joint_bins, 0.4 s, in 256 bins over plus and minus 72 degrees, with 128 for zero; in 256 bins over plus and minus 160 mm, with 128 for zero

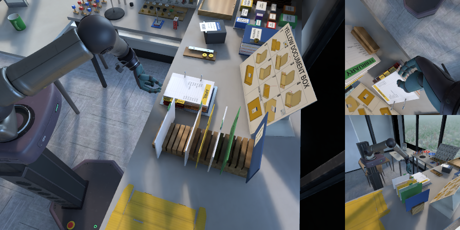R joints -29 74 41 88 82 -73 120, 480 329 86, 95 -19 -25, -29 -21 -93, 13, tips 15 33 124, 24 61 125, 6 61 125, -10 41 65, -21 39 59. Torso joints 890. Base. Camera 589 -329 882, -4 54 -84, 100 5 -2

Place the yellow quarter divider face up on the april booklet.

131 120 128 136 125 130 123 18 128 130 128 128 126 128 127 125 128 128 128 128 128 128 128 128 128 128 128
